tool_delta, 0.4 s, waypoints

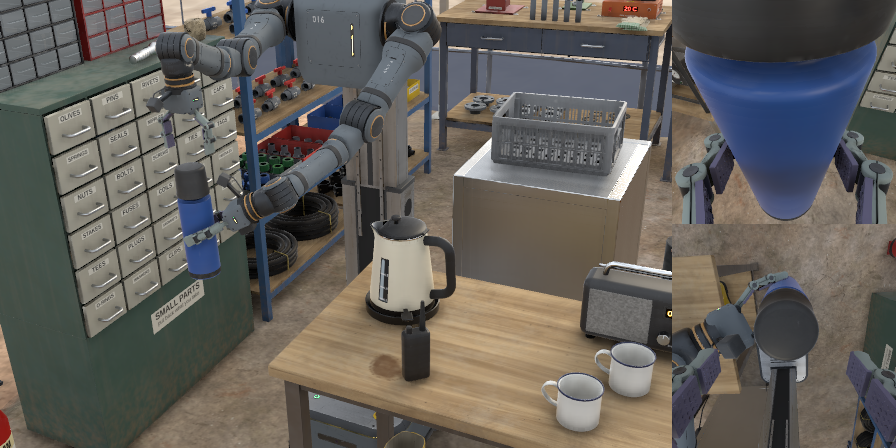R -354 644 1752, 2 100 -3, -84 3 54, 106. L -361 843 1743, -89 43 13, 15 2 99, 72. Camera 1941, -2 43 90, 100 4 0

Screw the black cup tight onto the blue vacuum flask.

R501501521 L501500499500500500490
